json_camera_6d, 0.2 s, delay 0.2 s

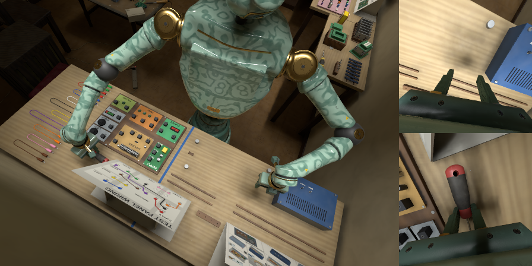R -518 100 1038, -4 48 88, -53 74 -42, 26. L 283 240 925, -9 44 89, 95 32 -6, 54. Base. Camera 1034, 10 -44 -89
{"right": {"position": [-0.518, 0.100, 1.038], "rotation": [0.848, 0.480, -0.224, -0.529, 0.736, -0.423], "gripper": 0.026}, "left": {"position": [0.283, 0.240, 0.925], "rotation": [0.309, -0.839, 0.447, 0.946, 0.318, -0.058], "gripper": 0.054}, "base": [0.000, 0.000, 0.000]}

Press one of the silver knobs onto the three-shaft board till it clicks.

{"right": {"position": [-0.518, 0.101, 1.038], "rotation": [0.848, 0.480, -0.225, -0.529, 0.735, -0.424], "gripper": 0.041}, "left": {"position": [0.326, 0.196, 0.952], "rotation": [0.437, -0.787, 0.436, 0.895, 0.430, -0.121], "gripper": 0.034}, "base": [0.000, 0.000, 0.000]}
